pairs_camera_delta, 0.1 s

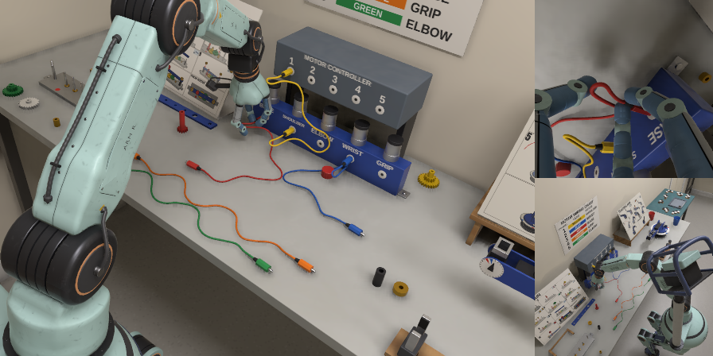R -33 -144 1243, 9 62 78, 61 -65 45, 23, tips 0 -39 147, 9 4 149, -9 4 148. Base. Camera 729, 8 -77 -64

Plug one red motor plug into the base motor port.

position x=+0 y=+0 z=+0 grip=-15 index index_x=-15 index_y=-5 index_z=-8 middle middle_x=+15 middle_y=-3 middle_z=-8 | base forward=+0 left=+0 turn_left=+0.0
